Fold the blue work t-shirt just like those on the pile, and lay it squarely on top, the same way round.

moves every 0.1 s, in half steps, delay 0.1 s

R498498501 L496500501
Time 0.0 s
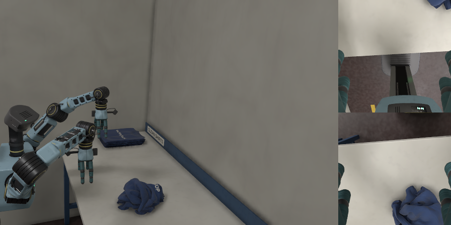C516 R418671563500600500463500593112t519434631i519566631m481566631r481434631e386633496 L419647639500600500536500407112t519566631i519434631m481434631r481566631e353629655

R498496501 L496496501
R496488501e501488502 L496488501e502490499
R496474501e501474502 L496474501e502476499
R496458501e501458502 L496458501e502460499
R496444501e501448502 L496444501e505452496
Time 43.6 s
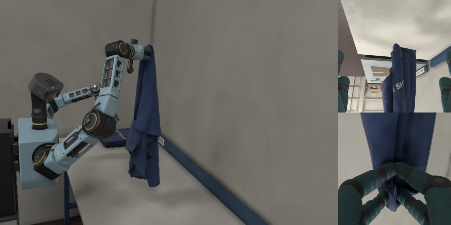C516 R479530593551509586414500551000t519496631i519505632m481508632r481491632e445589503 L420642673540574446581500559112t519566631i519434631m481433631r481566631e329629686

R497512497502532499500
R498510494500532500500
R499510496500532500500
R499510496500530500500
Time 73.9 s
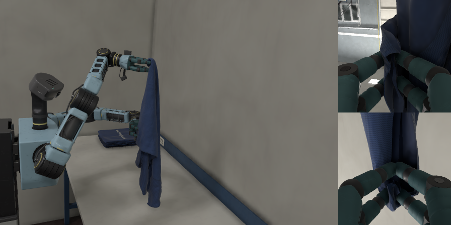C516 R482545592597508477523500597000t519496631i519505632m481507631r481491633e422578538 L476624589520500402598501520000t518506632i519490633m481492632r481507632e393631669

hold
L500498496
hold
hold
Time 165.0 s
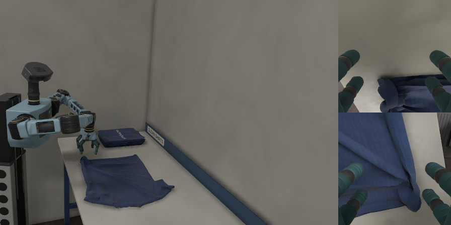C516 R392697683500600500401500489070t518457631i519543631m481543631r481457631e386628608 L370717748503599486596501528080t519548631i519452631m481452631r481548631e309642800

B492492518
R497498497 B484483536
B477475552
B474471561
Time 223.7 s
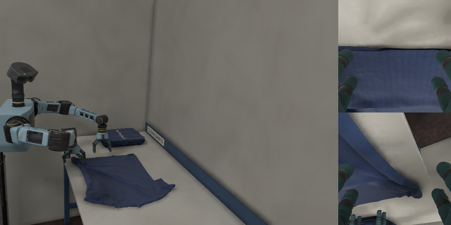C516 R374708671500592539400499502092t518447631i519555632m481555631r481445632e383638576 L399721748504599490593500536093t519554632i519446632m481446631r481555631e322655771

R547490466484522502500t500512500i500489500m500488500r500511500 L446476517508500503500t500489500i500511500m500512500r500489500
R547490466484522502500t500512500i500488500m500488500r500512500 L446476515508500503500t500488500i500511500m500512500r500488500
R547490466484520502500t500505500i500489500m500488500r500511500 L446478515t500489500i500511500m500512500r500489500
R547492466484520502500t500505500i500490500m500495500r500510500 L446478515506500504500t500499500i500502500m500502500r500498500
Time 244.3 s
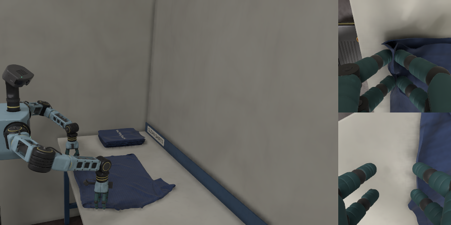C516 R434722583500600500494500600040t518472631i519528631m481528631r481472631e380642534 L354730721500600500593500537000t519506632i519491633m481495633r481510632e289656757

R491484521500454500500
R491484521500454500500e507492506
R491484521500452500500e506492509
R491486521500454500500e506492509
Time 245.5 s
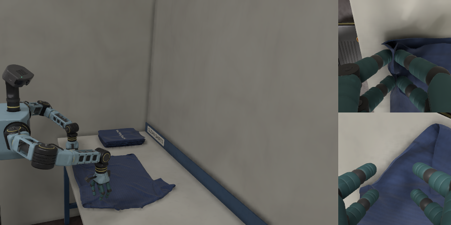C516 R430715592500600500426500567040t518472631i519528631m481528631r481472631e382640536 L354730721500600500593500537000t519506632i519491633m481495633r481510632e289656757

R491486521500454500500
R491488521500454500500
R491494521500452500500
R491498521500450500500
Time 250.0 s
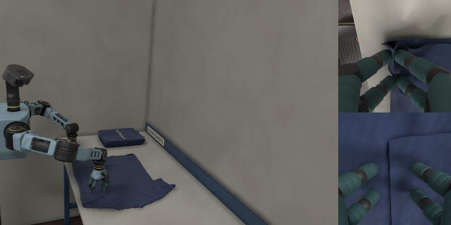C516 R420730627500600499431499428038t518473631i519527631m481527631r481473631e396644561 L354730721500600500593500537000t518506632i519491633m481495633r481510632e289655757

R497510503
hold
hold
hold
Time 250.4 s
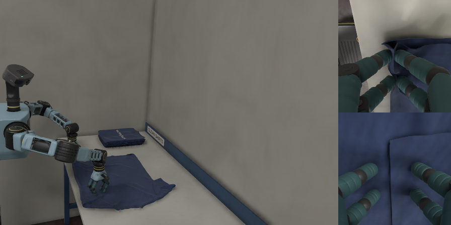C516 R420732628500600499431499428038t518473631i519527631m481527631r481473631e397645562 L354730721500600500593500537000t518506632i519491633m481495633r481510632e289655757

hold
Rt500504500i500496500m500494499r500504500
hold
Rt500504500i500496500m500495500r500504500
Rt500504500i500496500m500496500r500504500
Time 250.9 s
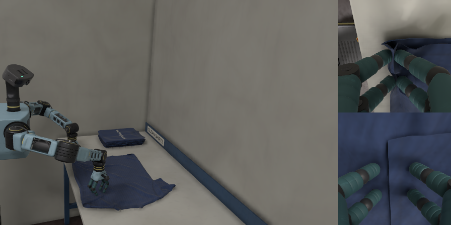C516 R420732628500600499431499428031t518476631i519524631m481523631r481476631e397645562 L354730721500600500593500537000t518506632i519491633m481495633r481510632e289655757

Rt500504500i500496500m500496500r500504500
Rt500504500i500496500m500495500r500504500
Rt500504500i500496500r500504500
Rt500504500i500496500m500496500r500504500
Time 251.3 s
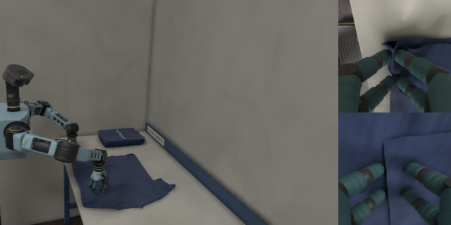C516 R420732628500600499431499428023t518481631i519520631m481519631r481481631e397645562 L354730721500600500593500537000t518506632i519491633m481495633r481510632e289655757

Rt500504500i500496500m500495500r500504500
Rt500504500i500496500r500504500
Rt500504500i500496500m500495500r500504500
Rt500504500i500496500m500495500r500504500
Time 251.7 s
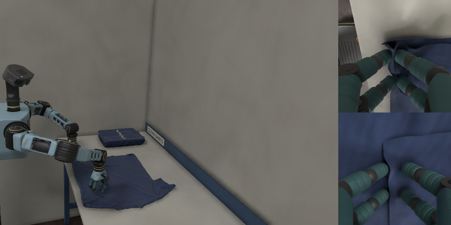C516 R420732628500600499431499428014t518486631i519516631m481514631r481485631e397645562 L354730721500600500593500537000t518506632i519491633m481495633r481510632e289655757

Rt500504500i500501500m500495500r500499500
Rt500504500m500495500
Rt500504500m500495500
Rt500504500m500495500
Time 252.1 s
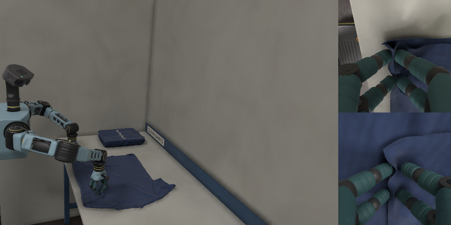C516 R420732628500600499431499428008t518491631i519515631m481509631r481485631e397645562 L354730721500600500593500537000t518506632i519491633m481495633r481510632e289655757

Rt500504500m500495500
Rt500504500m500494499
Rt500504500m500494499
Rt500504500
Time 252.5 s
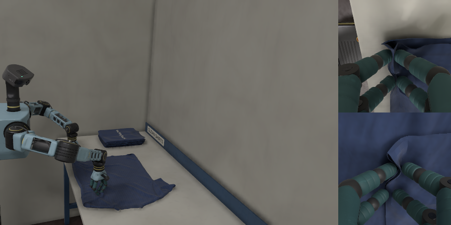C516 R420732628500600499431499428004t518495631i519516631m481504631r481485631e397645562 L354730721500600500593500537000t518506632i519491633m481495633r481510632e289655757

Rt500502499i500496499m500496498r500504499
Rt500508496i500485495m500487493r500515495
Rt500514492i500476489m500479487r500523489
Rt500515491i500475488m500478486r500524488
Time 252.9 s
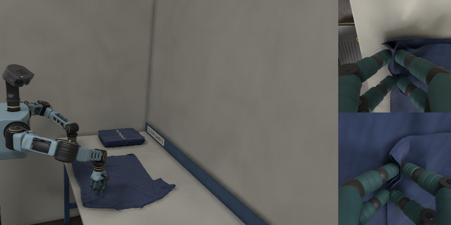C516 R420732628500600499431499428000t518498631i519514630m481499630r481488630e397645562 L354730721500600500593500537000t518506632i519491633m481495633r481510632e289655757

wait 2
R499494498 L500496500
R502488499 L503492501
R504482499 L503490501
R504480499 L503490501
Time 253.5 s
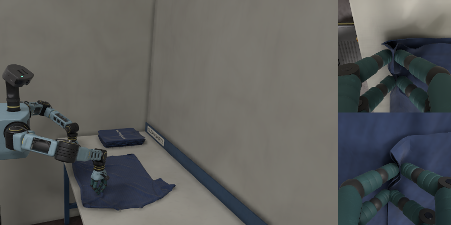C516 R420731628500600499431499428000t518497630i519513630m481499629r481488630e397645562 L354730722500600500593500537000t518506632i519491633m481495633r481510632e289655757

R504480499 L503490501
R504480500 L504488500
R504478500 L504488500
R506478500 L504488500
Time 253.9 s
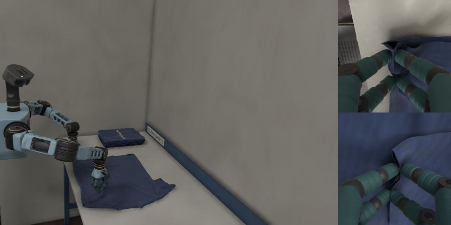C516 R421728628500600499431499428000t518497630i519513630m481499629r481488630e397644562 L355728722500600500593500537000t518506632i519491633m481495633r481510632e289655757

R506478498 L503490501
R504480499 L503490501
R502486499
hold
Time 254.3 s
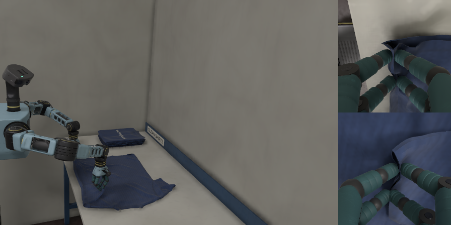C516 R422725628500600500431500428000t518497630i519513630m481499629r481488630e396642561 L356727722500600500593500537000t518506632i519491633m481495633r481510632e290655757

hold
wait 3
R503490501 L504494500
R507480502 L510490503
R510474505 L512486504
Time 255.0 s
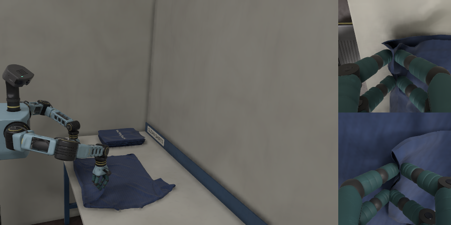C516 R422724628500600499431499428000t518497630i519513630m481499629r481488630e396642561 L356726722500600500593500537000t518506632i519491633m481495633r481510632e290654757

R512472504 L515486505
R512470504 L515486505
R512470504 L515486505
R512470504 L515486505
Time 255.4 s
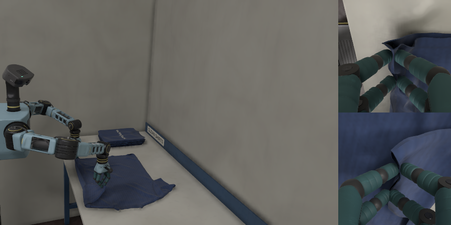C516 R424720629500600499431499428000t518497630i519513630m481499629r481488630e397641562 L359724723500600500593500537000t518506632i519491633m481495633r481510632e291654757

R512470504 L515486505
R512470504 L515486505e514494499
R512472504 L515486505e516494498
R516474507 L518488508e519490499
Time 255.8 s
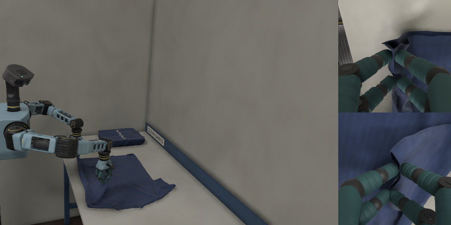C516 R427715629500600499431499428000t518497630i519513630m481499629r481488630e397639562 L361722724500600500593500537000t518506632i519491633m481495633r481510632e293654757

R518476508 L523490508e521494498
R521476509 L528490511e523496497
R523476508 L528492511e524502495
R523478508 L528492511
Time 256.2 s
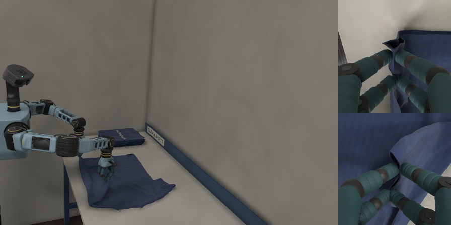C516 R430711631500600499431499428000t518498630i519513630m481499629r481488630e397638564 L365721725500600500593500537000t518506632i519491633m481495633r481510632e296653757

R523478508 L528492511
R523478508 L528490511
R523478508 L528490511
R517484506501500497500 L520492507
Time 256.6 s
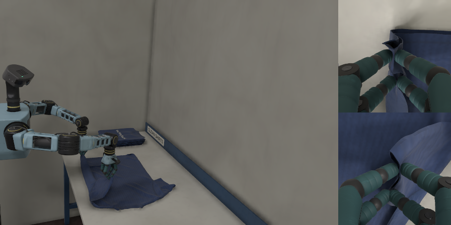C516 R434708632499600499431499428000t518498630i519513630m481499629r481488630e398637567 L370720727500600500593500537000t518506632i519491633m481495633r481510632e299653756

hold
hold
hold
hold
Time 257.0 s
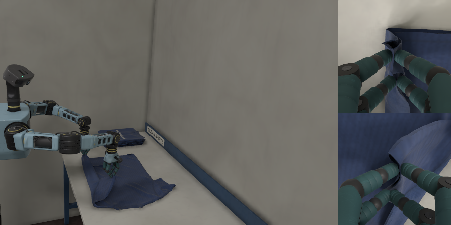C516 R436706633500600500431500428000t518498630i519513630m481499629r481488630e398637568 L372719728500600500593500537000t518506632i519491633m481495633r481510632e301653756

R497498499
hold
B501500500
B509500500
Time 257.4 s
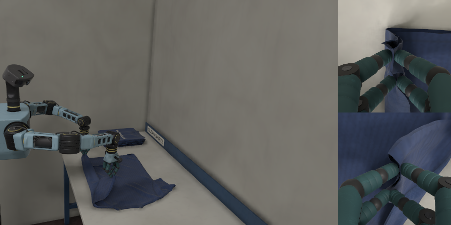C516 R436706633501600500431500428000t518497630i519513630m481499629r481488630e398637568 L372719728500600500593500537000t518506632i519491633m481495633r481510632e301653756

B521499500
B531499500
B533499500
B526499500
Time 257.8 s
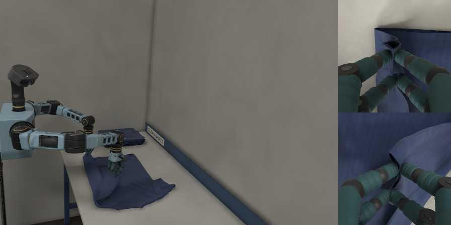C516 R445706637501600500431500428000t518498630i519513630m481499629r481488630e405637571 L381719732500600500593500537000t518506632i519491633m481495633r481510632e309653758

R494496496500500500500 B513500500
R486490493
hold
L496498500
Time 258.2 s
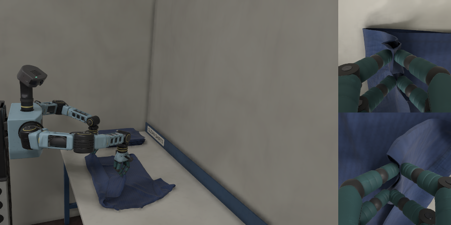C516 R449706638500600500431500428000t518498630i519513630m481499629r481488630e411636573 L385718734500600500593500537000t518506632i519491633m481495633r481510632e314653761

hold
hold
hold
hold
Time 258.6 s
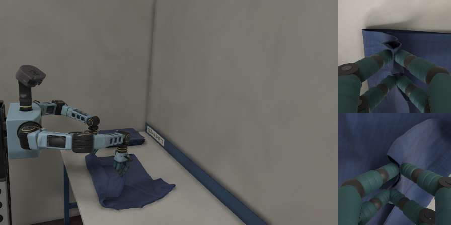C516 R450707639500600500431500428000t518498630i519513630m481499629r481488630e411637574 L386719734500600500593500537000t518506632i519491633m481495633r481510632e315653761

hold
hold
hold
hold
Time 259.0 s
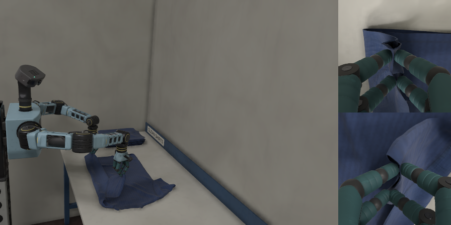C516 R449706638500600500431500428000t518498630i519513630m481499629r481488630e411637573 L386719734500600500593500537000t518506632i519491633m481495633r481510632e314653761

hold
hold
R503504501 L500500500499500503500
R510510503 L503504501498500505500
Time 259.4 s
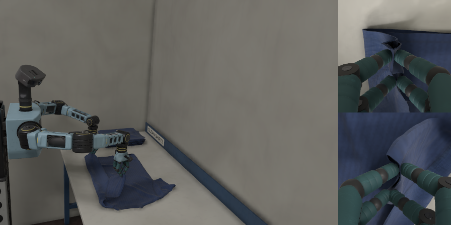C516 R449706639500600500431500428000t518498630i519513630m481499629r481488630e411637573 L386719734500600500593500537000t519506632i519491633m481495633r481510632e314653761

R515516505 L504508500498500507500
R515518505 L504508500498500507500
R515520505 L504508500498500507500
R515520505 L503508503497500508500
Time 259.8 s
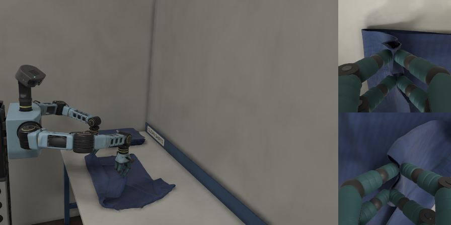C516 R452709639500600500431500428000t518498630i519513630m481499629r481488630e412638575 L386720734496600499593504537000t518506632i519491633m481495633r481510632e317653760

R515520505 L503508501497500508500
R516518507 L504508500497500508500
R515518505 L505508502498500507500
R515518505 L505508502498500507500
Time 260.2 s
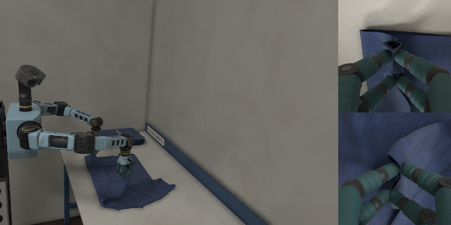C516 R454712640500600500431500428000t518497630i519513630m481499629r481488630e412640578 L387721734492600497593509537000t518506632i519491633m481495633r481510632e319654759

R515518505 L504508500498500507500
R515518505 L504508500497500508500
R515520505 L504508500497500508500
R512522504 L504508500497500508500
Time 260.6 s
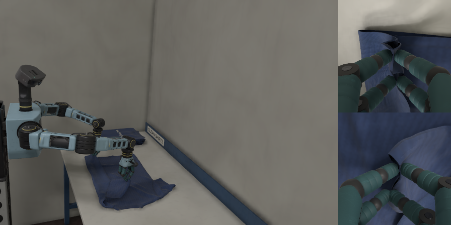C516 R457715641500600500431500428000t518497630i519513630m481499629r481488630e413642581 L388723735487599495592513536000t518506632i519491633m481495633r481510632e322655758

R510522503 L503508501497500508500
R508520503 L503508501497500508500
R508522503 L503508501497500510500
R508522503 L503510501497500510500
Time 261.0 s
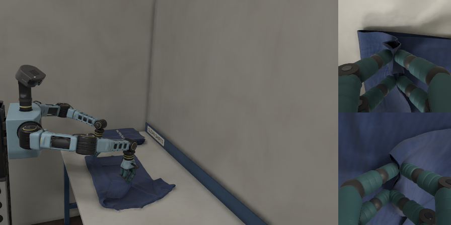C516 R459719642500600500431500428000t518497630i519513630m481499629r481488630e413644584 L389725735483598493591519536000t518506632i519491633m481495633r481510632e324656757

R510522503 L502510499497500510500
R510522503 L503510501495500510500
R508522503 L502508499495500509500
R507522502 L503508501497500508500
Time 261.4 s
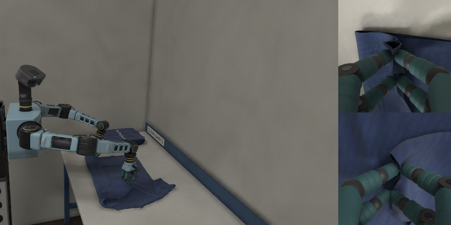C516 R461723643500600500431500428000t518497630i519513630m481499629r481488630e413646587 L389726735477597491590525536000t518506632i519491633m481495633r481510632e328657755

R508520503 L502508499497500508500
R507520502 L502508499497500510500
R504514500 L500506500
hold
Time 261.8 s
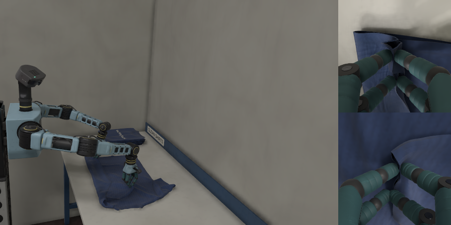C516 R462726643500600500431500428000t518497630i519513630m481499629r481488630e412648589 L390728735472595489589530535000t518506632i519491633m481495633r481510632e330658753

R500502500
hold
hold
hold
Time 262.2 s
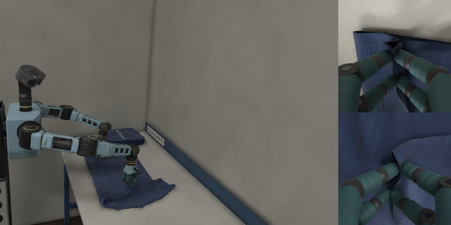C516 R463727644500600500431500428000t518497630i519513630m481499629r481488630e412649590 L390728735471595489588531535000t519506632i519491633m481495633r481510632e332658753

R499502498 L500502500503500492500
R500504500 L502504499506500483500
R502506499 L502506499508502477500
R503506501 L502508499509502475500
R503508501 L502508499509500475500
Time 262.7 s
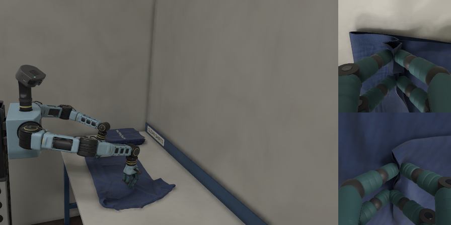C516 R463728644500600500431500428000t518497630i519513630m481499629r481488630e412650591 L391729736478597491590524536000t518506632i519491633m481495633r481510632e329658754

R503508501 L502508499509500473500
R503508501 L502508499509500473500
R503506501 L502508499509500475500
R502504499 L502504499506500483500
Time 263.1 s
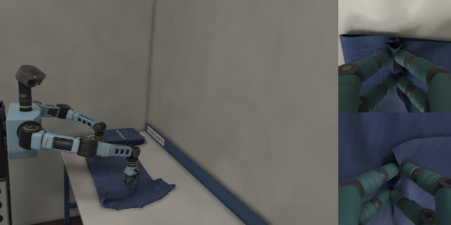C516 R464729644500600500431500428000t518497630i519513630m481499629r481488630e412651592 L391730736492600497593509536000t519506632i519491633m481495633r481510632e323658757

hold
L499500498500500496500
R497500499
hold
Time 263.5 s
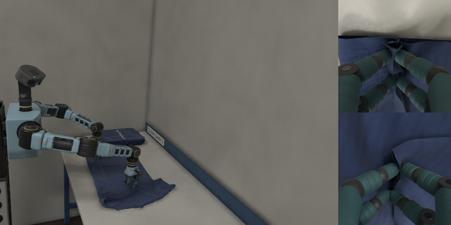C516 R465730644500600500431500428000t518497630i519513630m481499629r481488630e412651593 L392731736499600499593501536000t519506632i519491633m481495633r481510632e321658758

hold
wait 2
Rt501511493i500480491m500485490r500518491 L500500500t500487493i500520489m500518489r500482490
Rt500497498i500493497m500502498r500505497 Lt500500497i500505495m500502496r500496496
Rt500484500i500505500m500519501r500493500 Lt500513498i500491498m500487498r500509498
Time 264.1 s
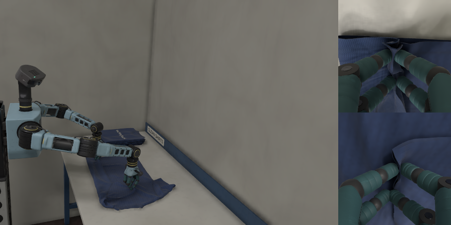C516 R464730644500600500431500428000t518497630i519513630m481499629r481488630e412651593 L392731736500600499593500536000t519506632i519491633m481495632r481510632e321658758

Rt500482501i500510501m500522502r500489501 L498500501t500516499i500487499m500483499r500513499
Rt500483502i500512502 Lt500516500i500486500m500483500r500513500
Rt500493501i500507501 Lt500507500i500492500m500491500r500507500
Lt500501500i500497500r500503500
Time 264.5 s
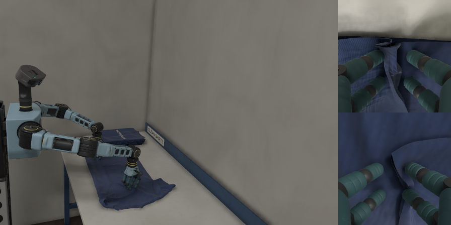C516 R465730644500600500431500428027t518478631i519521631m481519631r481480631e412651593 L392731736500600499593500536028t519523631i519479631m481479631r481521631e321658758

hold
R500500500
R501500502 L500498500
R501498504 L502498499
R501498504
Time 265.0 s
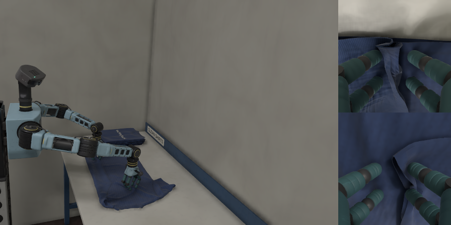C516 R465730645500600500431500428029t518478631i519522631m481522631r481478631e412652594 L392731736500600499593500536029t519522631i519478631m481478631r481522630e321658758

R504498505 L502500499
R506498504
R506494504 L505500502
R506490504 L510500505
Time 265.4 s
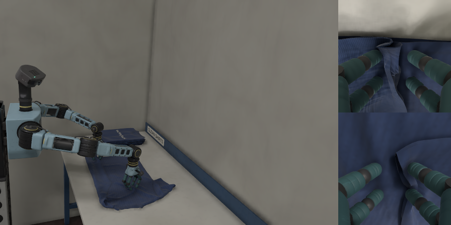C516 R466730645500600500431500428029t518478631i519522631m481522631r481478631e411652596 L393731736500600499593500536029t519522631i519478631m481478631r481522630e321658758

R506488504 L515498505
R506488504 L517498506502500499500
R505488502 L519498505
R505486502 L519498505
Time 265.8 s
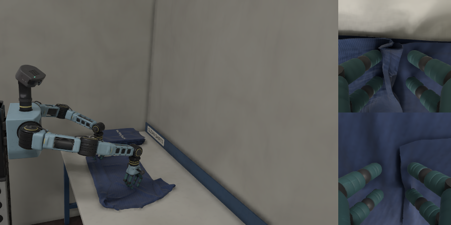C516 R467729646500600500431500428029t518478631i519522631m481522631r481478631e411652598 L395731737500600499593500536029t519522631i519478631m481478631r481522630e323658757

R505486502 L518498508
R505486502 L518498508
R503488503 L519498505
R503488503 L519498505
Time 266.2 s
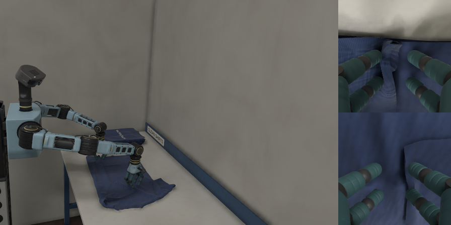C516 R468727647500600500431500428029t518478631i519522631m481522631r481478631e411652600 L398731739500600500593500536029t519522631i519478631m481478631r481522630e325659756

R503488503 L519498505
R504486500 L520498507
R502480499 L518492508
R501472497 L516482507
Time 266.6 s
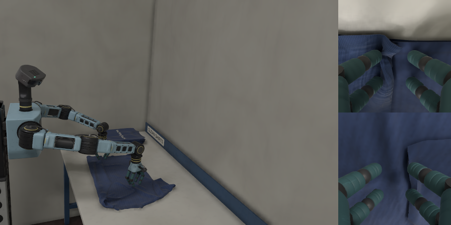C516 R470725648500600500431500428029t518478631i519522631m481522631r481478631e411651602 L401731740500600500593500536029t519522631i519478631m481478631r481522630e328659755

R500464496 L514472507
R500460494 L514466507
R500460494 L514466507
R500460494 L514466507
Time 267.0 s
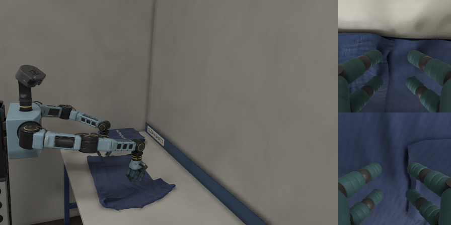C516 R470720648500600500431500428029t518478631i519522631m481522631r481478631e411649601 L404728741500600500593500536029t519522631i519478631m481478631r481522630e330658754

R500460496 L514466507
R498460494 L513466506
R498468494 L510472505
R498480494
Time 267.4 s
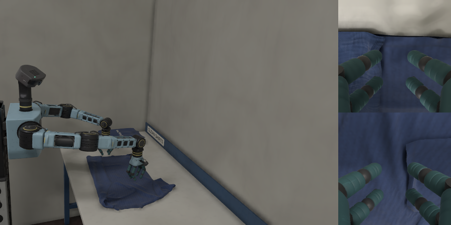C516 R471714647500600500431500428029t518478631i519522631m481522631r481478631e412646599 L407723743500600500593500536029t519522631i519478631m481478631r481522630e331656753

R497490497
hold
hold
hold
